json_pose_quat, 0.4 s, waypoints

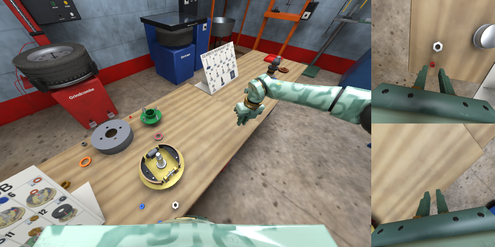R 535 -282 108, 1 0 -100, 16 -99 0, 16. L 214 755 47, -1 1 -100, -75 -67 1, 28. Base. Head 0 50. Camera 130 0 583, 64 0 -77, 0 -100 0
{"right": {"position": [0.535, -0.282, 0.108], "rotation": [0.000, 0.997, 0.078, 0.003], "gripper": 0.016}, "left": {"position": [0.214, 0.755, 0.047], "rotation": [0.000, -0.912, 0.409, 0.007], "gripper": 0.028}, "base": [0.000, 0.000, 0.000], "head": [-0.002, 0.873]}

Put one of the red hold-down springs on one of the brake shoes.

{"right": {"position": [0.536, -0.283, 0.107], "rotation": [-0.002, 0.997, 0.076, -0.001]}, "left": {"position": [0.218, 0.757, 0.016], "rotation": [0.001, -0.912, 0.409, 0.007]}}
